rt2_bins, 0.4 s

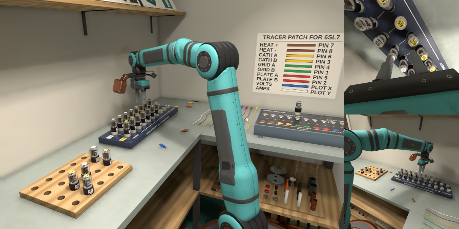R 540 -527 145, 0 -1 -100, -75 66 0, 42. Base. Camera 227 745 514, 11 -94 -33, -99 -11 -2

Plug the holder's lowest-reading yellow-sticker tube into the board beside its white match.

0 135 203 128 128 128 130 159 128 128 128
